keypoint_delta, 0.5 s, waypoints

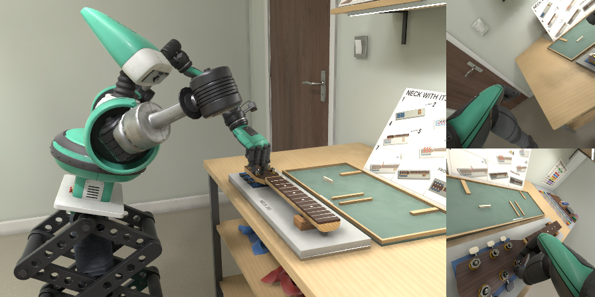R 87 367 1168, 0 100 2, 72 1 -69, 2, tips 13 35 124, 16 58 125, 7 45 63, -10 43 56, -22 42 51. L -83 208 1538, 0 100 0, -97 0 -26, 96, tips 15 12 123, 21 -106 124, 4 -106 125, -13 -107 122, -28 -104 102. Base. Camera 432, -1 25 97, 100 5 0

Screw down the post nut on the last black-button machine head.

R500500500507500507492500487t500499500i500501500m500499501r500499500l500500500 L500500500 B500500500
